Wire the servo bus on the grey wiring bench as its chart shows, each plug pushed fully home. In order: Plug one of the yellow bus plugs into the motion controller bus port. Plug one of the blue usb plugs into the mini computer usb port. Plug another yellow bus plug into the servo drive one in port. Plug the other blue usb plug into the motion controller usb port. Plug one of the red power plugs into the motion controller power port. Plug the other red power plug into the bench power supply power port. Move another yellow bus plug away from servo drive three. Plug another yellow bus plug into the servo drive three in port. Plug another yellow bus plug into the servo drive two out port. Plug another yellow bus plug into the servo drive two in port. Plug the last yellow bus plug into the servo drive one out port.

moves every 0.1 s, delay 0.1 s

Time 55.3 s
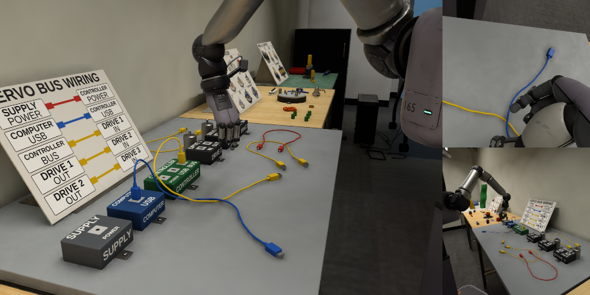C518 R506564456507590543542537417021t512516604i513563606m505537563r492534555e535467430

R526514521499495463500e466545512
R524516519499498465500e470547515
R520516515499500470500e474546515
R516517512499501474500
R513522509499502481500
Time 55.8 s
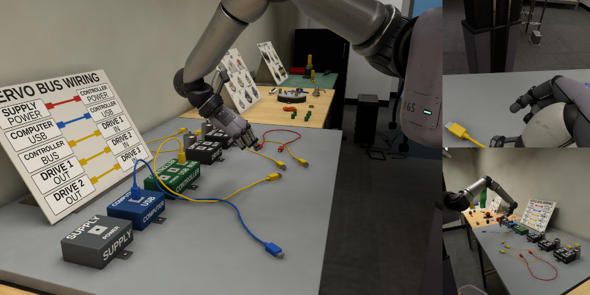C518 R516569464545578543559511420021t512516604i513563606m505537563r492534555e524482435

R513530508499502487500
R511536506
R509536505500500497500
R505527502
hold
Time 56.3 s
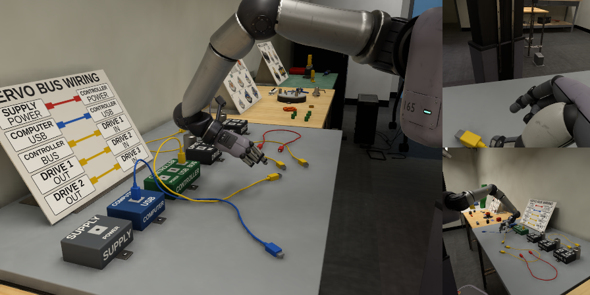C518 R522581468560568541558498418021t512516604i513563606m505537563r492534555e518498440

hold
hold
hold
R514498510500501501500e501495501
R525499520501502502500e501492505
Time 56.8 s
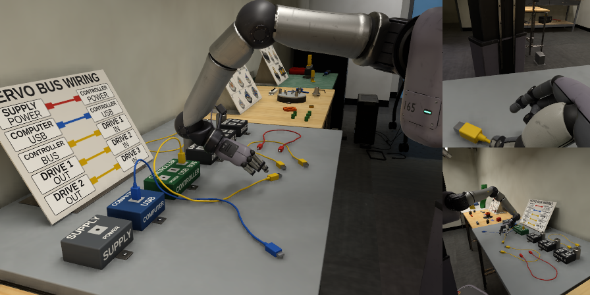C518 R523585469560568542558498419021t512516604i513563606m505537563r492534555e518501441

R529506524
R523514519501502501500
R513520510
R506521504
R502519500
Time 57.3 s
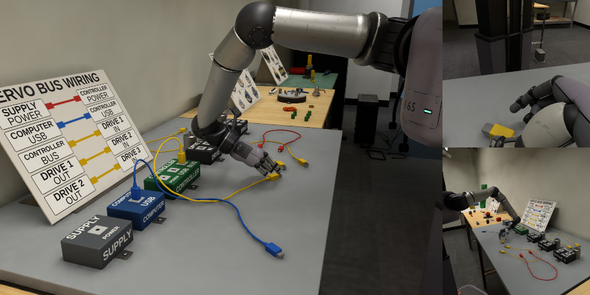C518 R531590476561568541556500417021t512516604i513563606m505537563r492534555e518501444

R501515499t501502500i500498500
R501510499501500501500
R501506499t500501500
hold
hold
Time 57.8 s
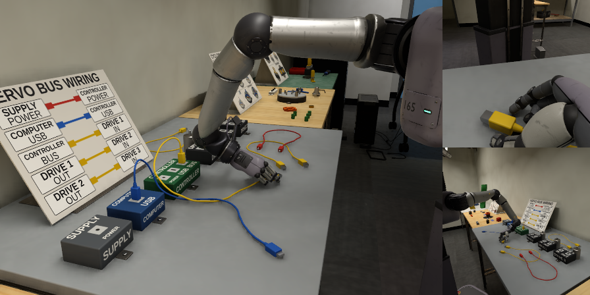C518 R531595476560568541556501417019t513517604i513561606m505537563r492534555e517507446

hold
Rt499505500i499494500
hold
Ri500493499
Rt500505500i500492499
Ri500493500
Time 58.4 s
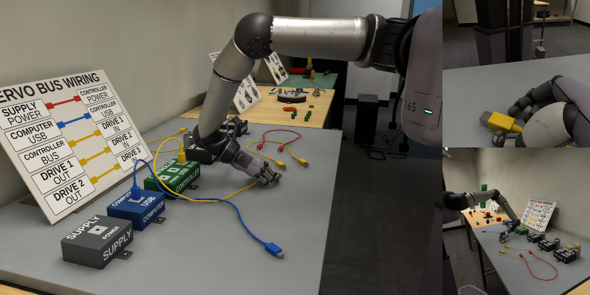C518 R531595476560568541556501417013t513521605i513557606m505537563r492534555e517507446

Rt499504500
Rt499505500i500494500
Rt500503500i501493500
Rt500506498i501492497m500500499
Rt501515495i503484493m500500497r500500498
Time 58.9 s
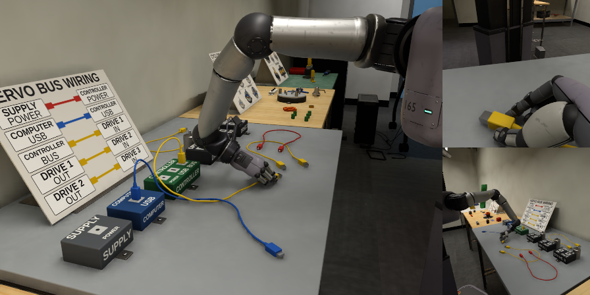C518 R531595476560568541556501417006t513525605i513550607m505537563r492534555e517506446

Rt502523490i504477488
Rt502525490m500500497r500500498
Rt501524490m500500497r500500498
Rt501523491r500500498
Rm500500497r500500498
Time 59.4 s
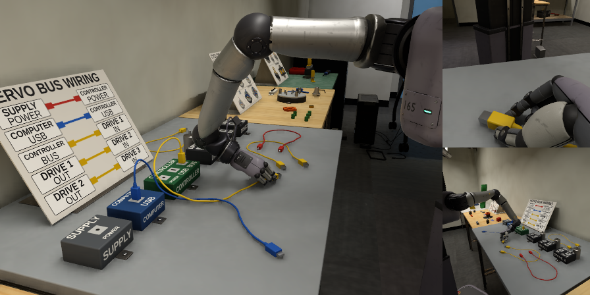C518 R531595476560568541556501417004t514526604i514548606m505537558r492534552e517507446

hold
Rm500500498r500500498
Rm500500498r500500498
R501498500
R500489501m500500498r500501498
R499477503t501519493i503481491m500501498e502483496
R498468505503501502500t501512496i501488495r500501498e503475494
R498464505507503504500t501510497i501490496r500501499e506467490
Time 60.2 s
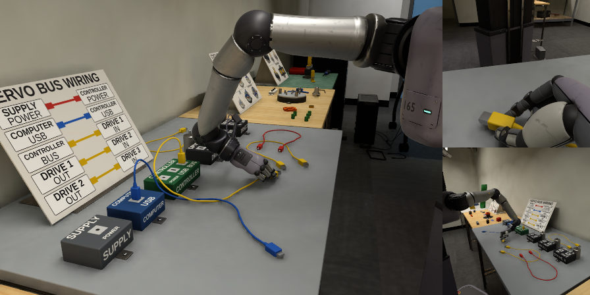C518 R531592477560568541556501417004t513526604i514549606m505537553r492535548e517504445

R498465505513506508500t502512496i502488495e508464486
R498466506519508512500t502515495i503485494e510463481
R498468508522510514500t502517494i503483493e512464478
R497468510524512516500t502519493i503481492e514465478
R496470514524513517500t503521492i504479490e514470480
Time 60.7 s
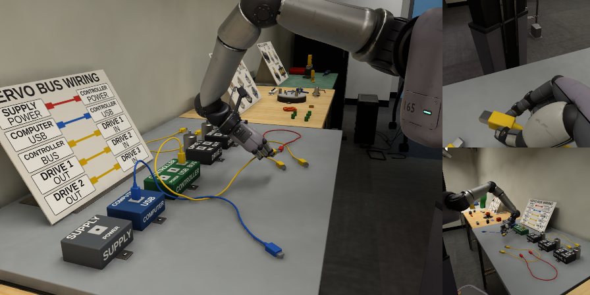C518 R529578480555567550547524415005t513526604i514549605m505538553r492536547e521490439

R495472518524514517500i503478490e513475482
R494476522523515517500e511481486
R492480525523516518500
R492483527522516519500
R492486529521516519500t503515495i503485494
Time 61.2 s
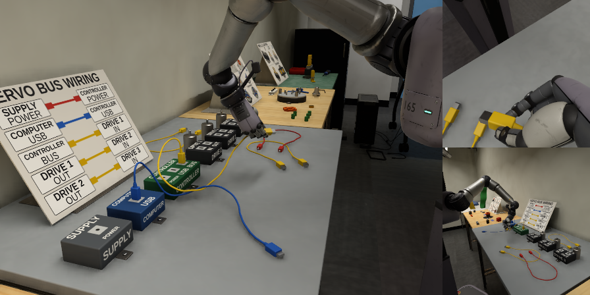C518 R527567488551561561519561423004t513526604i513549605m505538552r492536547e526479432

R491489531520516519500t502509498i502490497
R491491532519517520500
R491493532518517521500t500510497i501488496e501497504
R491494532518518521500
R491495532517518521500
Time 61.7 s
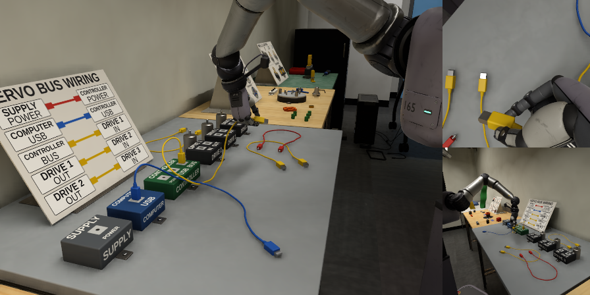C518 R522563502550557565481580444005t513526604i514550606m505538552r492536547e528476433

R491496533516518522500t501513497i501486495
R491497533515517523500t502515495i502484493
R491497533514518524500t502517494i503482492
R491498533514518524500t503520493i504480491
R490498533513518524500t503522492i504478490e505492524
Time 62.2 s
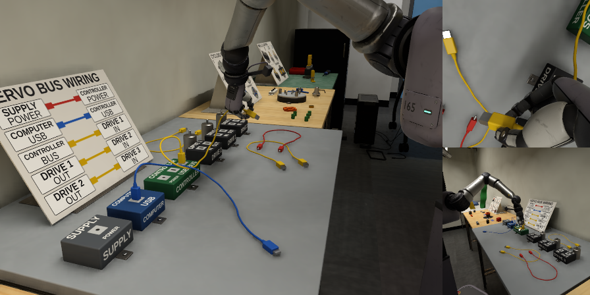C518 R518561517548559565440576476005t512526604i513549605m505538552r492536547e528474440

R490499533512517525500t503523491i505477489e508489530
R489499533511516526500
R489500532510516526500
R489501532510516526500
R487504531509516527500
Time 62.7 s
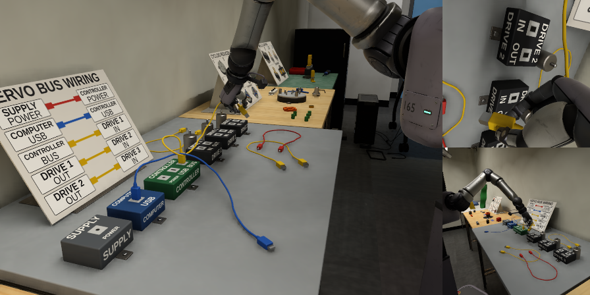C518 R513562530542564564415553503004t512526604i513549605m505538552r492536547e532469452

R485506529508515527500
R482508524508513527500
R481509519507512525500e529522554
R480511513506510522500e514525537
R481513510505507518500e500524522
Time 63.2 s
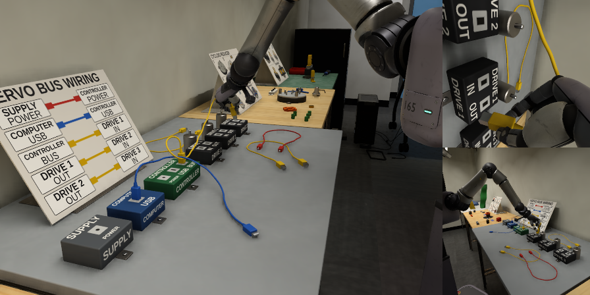C518 R507565542531571563405517527004t512526604i513549605m505538552r492536547e552468486

R480517509503504511500e488525512
R479519509t502516495i503483494
R483514506t502511497i502489496
Rt501512497i502487496
Rt502512497i502487496
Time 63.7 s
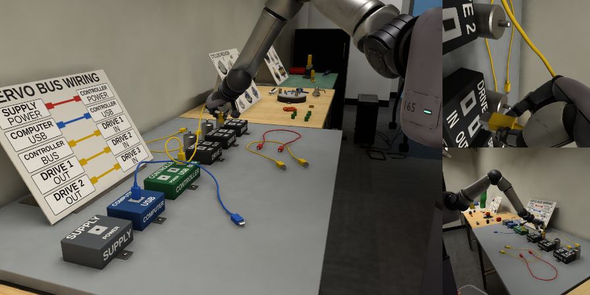C518 R497572547523573564406501534005t512526604i513549606m505538552r492536547e548478491

Rt502512497
hold
R501500499
hold
hold
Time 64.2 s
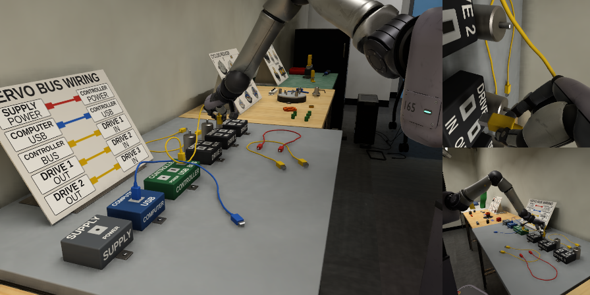C518 R497573547523573565406500533005t512525605i513549606m505538552r492536547e548478491

hold
hold
hold
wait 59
R499502499499502506500
R497505499498503510500
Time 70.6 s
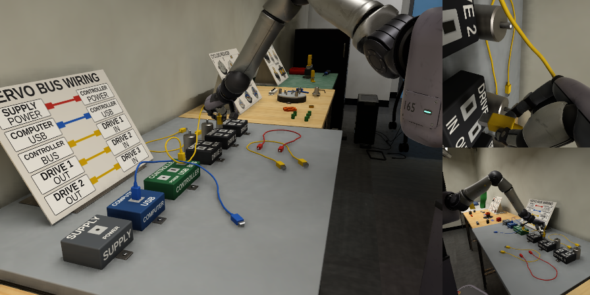C518 R497573547523573565406500533005t512525605i513549606m505538552r492536547e548479491

R498506498498503510500
hold
hold
R500499499500500501500
hold
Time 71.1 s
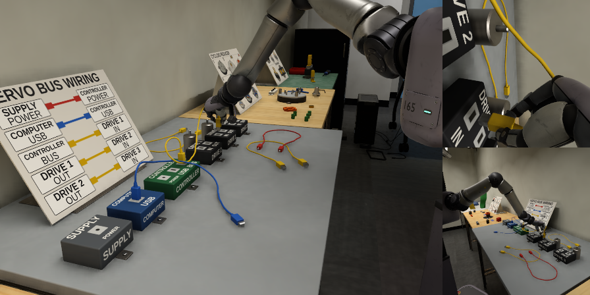C518 R496575546518576562407492536005t512525605i513549606m505538552r492536547e551481495

hold
hold
R500498499
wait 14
R500501499500501500500
R500503499501501499500
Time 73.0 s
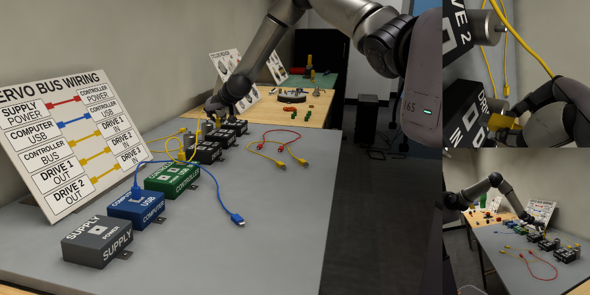C518 R496575546517576562407492536005t512525605i513549606m505538552r492536547e551481495

R500505500502501499500
R500506500
R500506499
R500506499
R501506499500501500500
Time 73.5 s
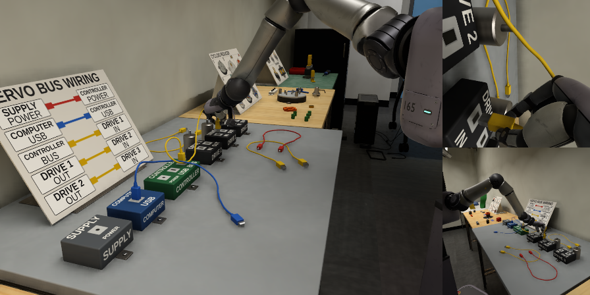C518 R496577547519575563408492537005t512525605i513549606m505538552r492536547e550483495

R502506499500502500500
R502505498500503500500
Rt502513496i502486495
R502503499t503515496i503484494
Rt503517494i503481492
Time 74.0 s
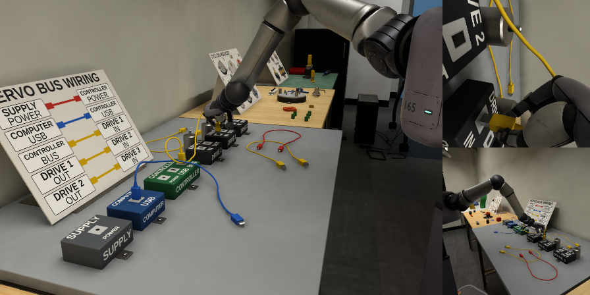C518 R496579546520575563408492539005t511526605i513549606m505538552r492536547e549485495

Rt504520493i504479491
Rt504521492i500477489
Rt506523491i498476488
hold
hold
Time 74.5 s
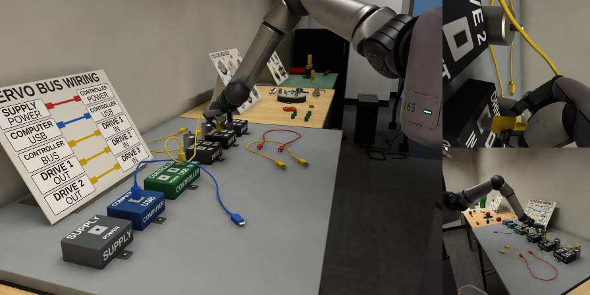C518 R496579546521575563409492540003t507527604i514548606m505538552r492536547e549485496

hold
R501496499
R501491499
R500487500t508521493i504478491
R500486499t507514496i502485494
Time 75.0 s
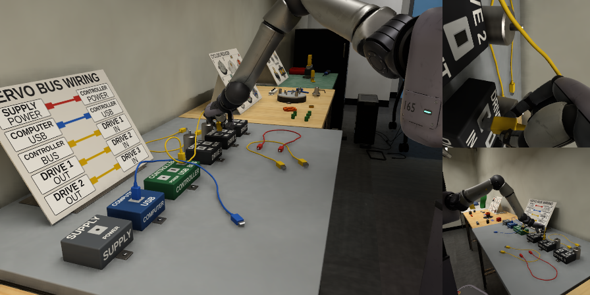C518 R496578546521575563409492540003t507527604i514548606m505538552r492536547e549483495

R500490499t506512497i502486495
Rt506513497
R501498499500501500500
hold
R500499499
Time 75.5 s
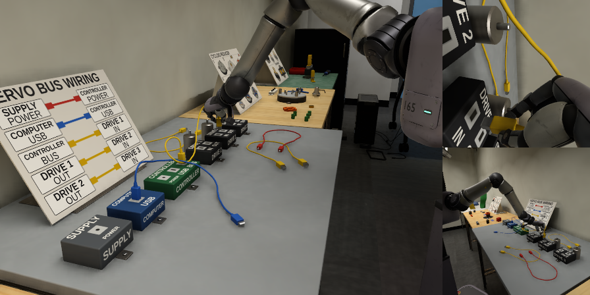C518 R496575546521575563409492540005t508526605i513548606m505538552r492536547e549482494

hold
hold
R499499499497503504500e507503507
R498499500494505507500
R499499500495505507500
R500499500
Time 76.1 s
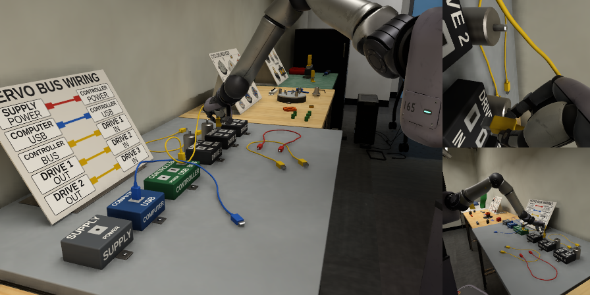C518 R496575546520578560410490543005t508526605i513548606m505538552r492536547e550482495

R500500499499501502500
hold
R500499499
hold
R501500499500499500500
R499502500500498499500
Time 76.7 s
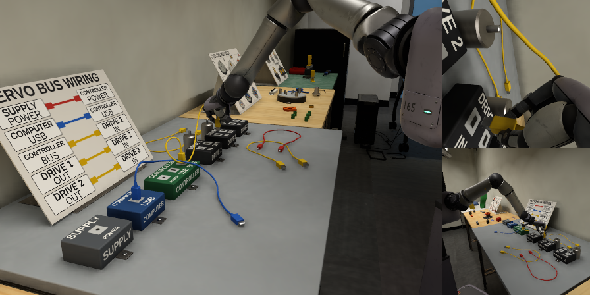C518 R495575546518580557412488545005t508526605i513548606m505538552r492536547e552482496

R499504500500497499500
R499505500
R500506499
R501507499
R501506499
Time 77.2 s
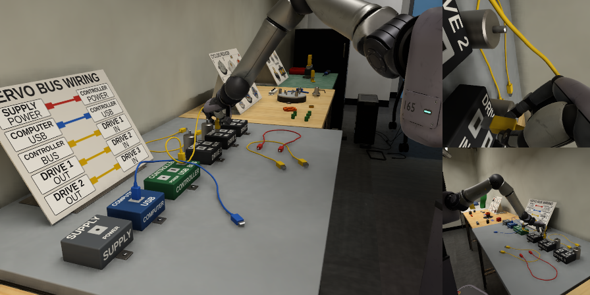C518 R495577547518580558410489543005t508526605i513548606m505538552r492536547e551484497

R502505498500501500500
R502505498500503500500
R503504498
hold
Rt505516495i503484494
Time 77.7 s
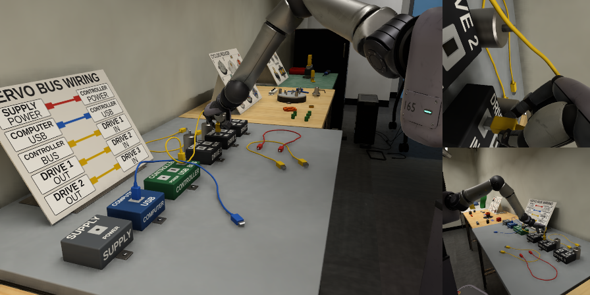C518 R496580546519580557411489545005t508526605i513549606m505538552r492536547e551486497

Rt506518494i504481493
Rt506520493i504479491
Rt506522492i504477490
Rt506525491i505474488
Rt506525490
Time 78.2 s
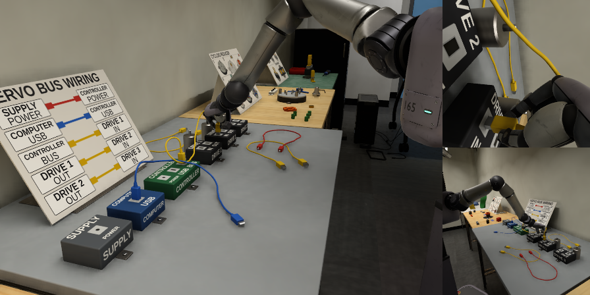C518 R496580546519580557412489545004t508527604i513549606m505538552r492536547e551486497

hold
R501501499500501500500t507528488i505470484
R502503499500502501500t509535482i508464477
R503506499501503502500t509536481i508463476
R504508499501503502500i508463476
